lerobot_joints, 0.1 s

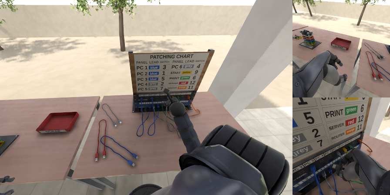R joints -10 14 22 134 -7 -82 84, 437 -440 977, 66 6 -75, 10 -100 0, 5, tips 15 32 124, 16 59 125, 7 45 63, -10 43 56, -22 42 50. L joints -23 57 23 119 81 -52 29, 445 335 995, 9 -63 -77, -99 -14 0, 17, tips 15 -24 124, 15 -70 125, 7 -43 74, -10 -40 66, -21 -39 60. Torso joints 753. Base. Head -35 42. Camera 119 -48 1471, 61 -43 -67, -57 -82 0
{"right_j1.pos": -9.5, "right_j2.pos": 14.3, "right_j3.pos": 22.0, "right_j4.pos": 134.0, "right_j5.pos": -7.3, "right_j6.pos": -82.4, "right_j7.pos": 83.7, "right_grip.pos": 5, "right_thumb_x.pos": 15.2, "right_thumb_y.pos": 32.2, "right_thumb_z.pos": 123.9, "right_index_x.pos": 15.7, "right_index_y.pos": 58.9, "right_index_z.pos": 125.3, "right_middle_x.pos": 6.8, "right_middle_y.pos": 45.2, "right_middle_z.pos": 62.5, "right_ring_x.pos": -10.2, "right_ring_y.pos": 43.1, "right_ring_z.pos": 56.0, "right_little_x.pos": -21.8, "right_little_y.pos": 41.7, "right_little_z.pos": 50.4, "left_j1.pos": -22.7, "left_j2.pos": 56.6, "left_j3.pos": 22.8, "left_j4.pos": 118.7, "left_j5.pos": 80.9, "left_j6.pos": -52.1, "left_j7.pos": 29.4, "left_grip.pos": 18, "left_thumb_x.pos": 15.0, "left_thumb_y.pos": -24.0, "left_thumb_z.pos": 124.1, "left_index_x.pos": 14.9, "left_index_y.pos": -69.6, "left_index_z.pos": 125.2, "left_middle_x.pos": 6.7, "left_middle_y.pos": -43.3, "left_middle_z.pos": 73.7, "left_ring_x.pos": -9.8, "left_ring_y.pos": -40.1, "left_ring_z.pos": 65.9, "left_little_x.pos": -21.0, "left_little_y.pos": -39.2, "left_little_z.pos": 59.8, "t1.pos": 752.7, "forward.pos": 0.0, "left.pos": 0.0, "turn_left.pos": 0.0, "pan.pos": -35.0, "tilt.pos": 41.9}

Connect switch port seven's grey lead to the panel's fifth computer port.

{"right_j1.pos": -4.5, "right_j2.pos": 13.1, "right_j3.pos": 16.8, "right_j4.pos": 131.5, "right_j5.pos": -18.4, "right_j6.pos": -88.6, "right_j7.pos": 90.5, "right_grip.pos": 0, "right_thumb_x.pos": 16.1, "right_thumb_y.pos": 40.5, "right_thumb_z.pos": 121.8, "right_index_x.pos": 16.8, "right_index_y.pos": 51.2, "right_index_z.pos": 122.9, "right_middle_x.pos": 6.7, "right_middle_y.pos": 44.7, "right_middle_z.pos": 62.7, "right_ring_x.pos": -10.6, "right_ring_y.pos": 42.7, "right_ring_z.pos": 55.8, "right_little_x.pos": -21.2, "right_little_y.pos": 41.3, "right_little_z.pos": 50.8, "left_j1.pos": -22.8, "left_j2.pos": 56.7, "left_j3.pos": 22.9, "left_j4.pos": 118.7, "left_j5.pos": 81.0, "left_j6.pos": -52.2, "left_j7.pos": 29.4, "left_grip.pos": 18, "left_thumb_x.pos": 15.0, "left_thumb_y.pos": -23.6, "left_thumb_z.pos": 124.2, "left_index_x.pos": 15.0, "left_index_y.pos": -69.7, "left_index_z.pos": 125.2, "left_middle_x.pos": 6.6, "left_middle_y.pos": -43.4, "left_middle_z.pos": 73.7, "left_ring_x.pos": -9.9, "left_ring_y.pos": -40.0, "left_ring_z.pos": 65.9, "left_little_x.pos": -21.1, "left_little_y.pos": -39.2, "left_little_z.pos": 59.3, "t1.pos": 751.9, "forward.pos": 0.0, "left.pos": 0.0, "turn_left.pos": 0.0, "pan.pos": -34.9, "tilt.pos": 41.9}
